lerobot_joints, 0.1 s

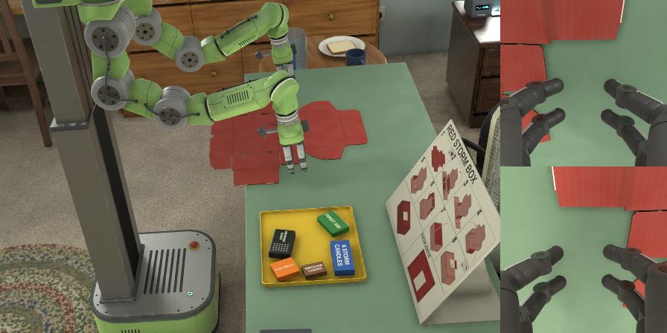R joints 6 -9 62 54 43 -123 -53, 546 -240 51, 14 0 -99, 1 100 0, 40, tips 18 -28 147, 18 28 147, -18 28 147, -18 -28 147. L joints 5 5 30 81 54 -138 -42, 547 235 51, 14 0 -99, 0 100 0, 40, tips 19 28 147, 18 -28 147, -18 -28 147, -18 28 147. Torso joints 738. Base. Camera 477 -1773 1172, -4 81 -59, 100 -1 -8
{"right_j1.pos": 5.6, "right_j2.pos": -9.3, "right_j3.pos": 62.3, "right_j4.pos": 54.1, "right_j5.pos": 43.1, "right_j6.pos": -122.9, "right_j7.pos": -52.5, "right_grip.pos": 32, "right_thumb_x.pos": 18.4, "right_thumb_y.pos": -28.0, "right_thumb_z.pos": 146.6, "right_index_x.pos": 18.4, "right_index_y.pos": 28.0, "right_index_z.pos": 146.7, "right_middle_x.pos": -18.4, "right_middle_y.pos": 27.9, "right_middle_z.pos": 146.9, "right_ring_x.pos": -18.4, "right_ring_y.pos": -27.9, "right_ring_z.pos": 146.9, "left_j1.pos": 5.1, "left_j2.pos": 5.4, "left_j3.pos": 29.6, "left_j4.pos": 81.0, "left_j5.pos": 53.5, "left_j6.pos": -138.1, "left_j7.pos": -42.4, "left_grip.pos": 32, "left_thumb_x.pos": 18.8, "left_thumb_y.pos": 28.0, "left_thumb_z.pos": 146.7, "left_index_x.pos": 18.4, "left_index_y.pos": -28.4, "left_index_z.pos": 146.6, "left_middle_x.pos": -18.4, "left_middle_y.pos": -28.0, "left_middle_z.pos": 146.5, "left_ring_x.pos": -18.4, "left_ring_y.pos": 28.0, "left_ring_z.pos": 146.5, "t1.pos": 737.8, "forward.pos": 0.0, "left.pos": 0.0, "turn_left.pos": 0.0}

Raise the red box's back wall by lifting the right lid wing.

{"right_j1.pos": 5.6, "right_j2.pos": -10.2, "right_j3.pos": 62.8, "right_j4.pos": 54.8, "right_j5.pos": 43.3, "right_j6.pos": -123.1, "right_j7.pos": -52.4, "right_grip.pos": 32, "right_thumb_x.pos": 18.4, "right_thumb_y.pos": -28.1, "right_thumb_z.pos": 146.7, "right_index_x.pos": 18.4, "right_index_y.pos": 28.8, "right_index_z.pos": 147.2, "right_middle_x.pos": -18.4, "right_middle_y.pos": 28.1, "right_middle_z.pos": 147.0, "right_ring_x.pos": -18.4, "right_ring_y.pos": -28.2, "right_ring_z.pos": 147.0, "left_j1.pos": 5.2, "left_j2.pos": 4.6, "left_j3.pos": 30.1, "left_j4.pos": 81.7, "left_j5.pos": 53.8, "left_j6.pos": -138.5, "left_j7.pos": -42.1, "left_grip.pos": 32, "left_thumb_x.pos": 19.4, "left_thumb_y.pos": 28.4, "left_thumb_z.pos": 147.3, "left_index_x.pos": 18.4, "left_index_y.pos": -28.3, "left_index_z.pos": 146.8, "left_middle_x.pos": -18.4, "left_middle_y.pos": -28.3, "left_middle_z.pos": 146.8, "left_ring_x.pos": -18.4, "left_ring_y.pos": 28.3, "left_ring_z.pos": 146.8, "t1.pos": 737.8, "forward.pos": -9.7, "left.pos": -1.0, "turn_left.pos": 0.0}
